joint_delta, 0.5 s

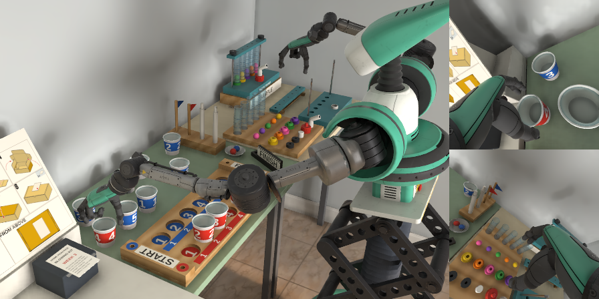R joints 52 93 -29 110 84 -66 20, 491 -422 308, 6 0 -100, 100 0 6, 82, tips 15 -1 124, 24 95 125, 6 95 126, -10 41 66, -22 39 60. L joints 69 44 -54 49 48 -54 28, 687 466 83, 1 1 -100, -92 -38 -1, 82, tips 15 2 124, 24 -95 125, 6 -95 125, -10 -40 66, -21 -39 59. Torso joints 238. Base. Camera -199 1362 998, 42 -77 -49, -87 -49 2

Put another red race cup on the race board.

R500500500500500499500501t500500500i500500501m500500500r500500500l500500500 L496489475471510535502501t500501500i500500500r500500500l501500500 B500500500
